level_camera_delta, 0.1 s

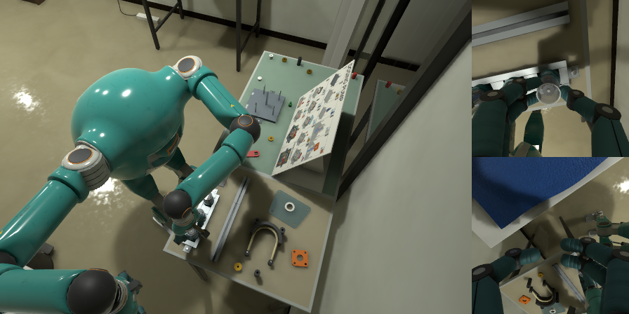R -234 742 44, 0 100 0, -62 0 79, 24, tips 0 -21 130, 12 20 131, -12 20 131. L -147 901 255, 0 100 0, -60 0 -80, 23, tips 0 20 145, 12 -20 146, -12 -20 146. Base. Camera 965, 0 86 51, 100 0 0

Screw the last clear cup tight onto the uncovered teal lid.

R500500500t500501500i500499500m500500500 L500501500500556500485t500486495i500510497m500512496 B500500500
